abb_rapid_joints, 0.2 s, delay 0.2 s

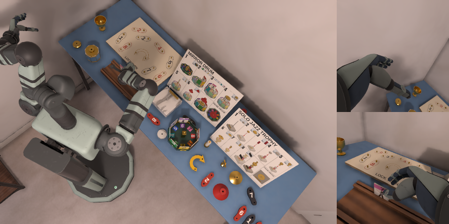R joints 100 4 48 91 28 36 22, 569 48 103, 18 55 -82, 95 -33 0, 24, tips 13 21 104, 20 58 105, 5 57 105, -8 34 55. L joints 159 -10 -91 138 -77 12 39, 387 430 488, 83 -31 -46, -38 -92 -8, 81, tips 13 10 103, 18 -89 104, 3 -89 105, -11 -90 102. Torso joints 763. Base. Camera -100 -440 1586, 34 7 -94, 44 -89 9
T_ROB_R: MoveAbsJ [100.1,4.5,48.1,91.3,28.1,36.0,22.4], vmax, fine, tool0;
T_ROB_R: g_MoveTo 23.9;
T_ROB_R: Set_thumb [12.5,21.0,104.1];
T_ROB_R: Set_index [20.3,58.0,105.0];
T_ROB_R: Set_middle [5.0,57.2,105.1];
T_ROB_R: Set_ring [-8.4,34.0,55.3];
T_ROB_L: MoveAbsJ [158.8,-9.8,-90.9,137.7,-77.2,11.6,39.1], vmax, fine, tool0;
T_ROB_L: g_MoveTo 80.6;
T_ROB_L: Set_thumb [12.6,10.3,103.3];
T_ROB_L: Set_index [17.7,-89.0,104.3];
T_ROB_L: Set_middle [3.3,-89.5,105.3];
T_ROB_L: Set_ring [-10.5,-90.1,102.1];
Set_torso [762.9];
Set_base [0.0,0.0,0.0];

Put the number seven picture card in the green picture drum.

T_ROB_R: MoveAbsJ [95.7,0.6,46.8,85.1,26.0,36.4,21.3], vmax, fine, tool0;
T_ROB_R: g_MoveTo 11.4;
T_ROB_R: Set_thumb [12.6,26.8,104.1];
T_ROB_R: Set_index [20.3,50.8,105.0];
T_ROB_R: Set_middle [5.7,48.6,105.1];
T_ROB_R: Set_ring [-8.4,34.0,55.4];
T_ROB_L: MoveAbsJ [158.8,-9.9,-90.9,137.8,-77.2,11.6,39.1], vmax, fine, tool0;
Set_base [-0.2,-0.1,0.0];
